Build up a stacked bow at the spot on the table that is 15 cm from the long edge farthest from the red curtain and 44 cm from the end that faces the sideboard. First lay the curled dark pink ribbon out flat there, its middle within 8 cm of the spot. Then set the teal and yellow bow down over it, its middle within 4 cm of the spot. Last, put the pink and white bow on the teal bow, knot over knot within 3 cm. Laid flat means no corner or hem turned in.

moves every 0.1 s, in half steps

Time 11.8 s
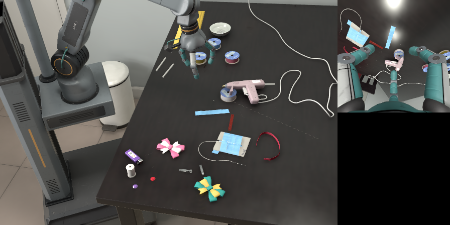C541 R508728563514599499519499598078t500446647i538522645m462522645e424648589

R587578392501542484500t500509500i489494488m511494488
R585578393501540484500t500510499i489494489m511494489
R585578393501540484500t500512494i490494493m510494493
R588580393501540484500t500512490i491494497m509494497
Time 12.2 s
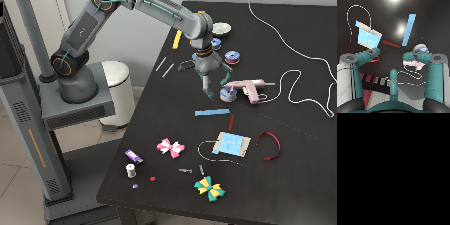C541 R522740546521598496539496592050t500459643i525515633m475515633e437658580

R588578393499542486500t500512488i495497499m505497499
R588578393499542486500t500511492i496498500m504498500
R586578395501542484500t500509495i498499500m502499500
R586578395501540484500t500507498
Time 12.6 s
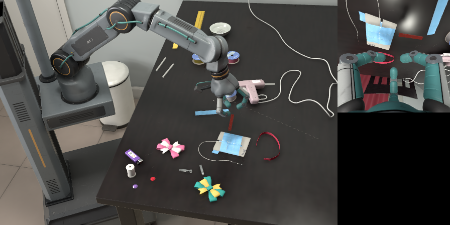C541 R535753529526596491558492581033t500473633i520512633m480512633e449672570

R586578397501540484500t500505499
R576568407501536487500t500495502i496498498m504498498
R562556425500530490500t500502500i500499500m501500500
R539534452i501500500
